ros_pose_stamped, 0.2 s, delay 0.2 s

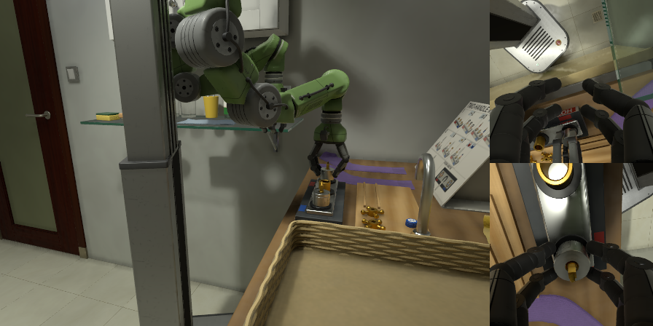R 389 26 77, 0 0 -100, -85 52 0, 35, tips 18 -25 146, 18 25 147, -18 26 147, -18 -25 147. L 244 170 190, 0 0 -100, 70 71 0, 24, tips 18 20 147, 18 -20 147, -18 -20 147, -18 20 147. Base. Camera 63 -847 345, 8 96 -26, 100 -9 -1
right_pose: {position: {x: 0.3892, y: 0.0258, z: 0.0765}, orientation: {x: 0.490, y: -0.872, z: -0.001, w: 0.001}}
right_gripper: {position: 0.0346}
right_thumb: {thumb_x: 0.0184, thumb_y: -0.0253, thumb_z: 0.1462}
right_index: {index_x: 0.0184, index_y: 0.0253, index_z: 0.1467}
right_middle: {middle_x: -0.0184, middle_y: 0.0255, middle_z: 0.1465}
right_ring: {ring_x: -0.0184, ring_y: -0.0250, ring_z: 0.1469}
left_pose: {position: {x: 0.2436, y: 0.1702, z: 0.1903}, orientation: {x: -0.381, y: -0.925, z: -0.001, w: 0.001}}
left_gripper: {position: 0.0237}
left_thumb: {thumb_x: 0.0184, thumb_y: 0.0199, thumb_z: 0.1465}
left_index: {index_x: 0.0184, index_y: -0.0197, index_z: 0.1469}
left_middle: {middle_x: -0.0184, middle_y: -0.0197, middle_z: 0.1469}
left_ring: {ring_x: -0.0184, ring_y: 0.0197, ring_z: 0.1469}
base: {forward: 0.0000, left: 0.0000, turn_left: 0.000}

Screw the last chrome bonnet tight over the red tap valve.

right_pose: {position: {x: 0.3895, y: 0.0263, z: 0.0768}, orientation: {x: 0.837, y: -0.548, z: -0.001, w: 0.002}}
right_index: {index_x: 0.0184, index_y: 0.0247, index_z: 0.1466}
right_middle: {middle_x: -0.0184, middle_y: 0.0258, middle_z: 0.1461}
right_ring: {ring_x: -0.0184, ring_y: -0.0259, ring_z: 0.1467}
left_pose: {position: {x: 0.2437, y: 0.1702, z: 0.1903}, orientation: {x: -0.381, y: -0.925, z: 0.000, w: 0.001}}
left_gripper: {position: 0.0240}
left_thumb: {thumb_x: 0.0184, thumb_y: 0.0203, thumb_z: 0.1471}
left_index: {index_x: 0.0184, index_y: -0.0200, index_z: 0.1470}
left_middle: {middle_x: -0.0184, middle_y: -0.0200, middle_z: 0.1470}
left_ring: {ring_x: -0.0184, ring_y: 0.0201, ring_z: 0.1470}
base: {forward: 0.0002, left: 0.0001, turn_left: 0.000}
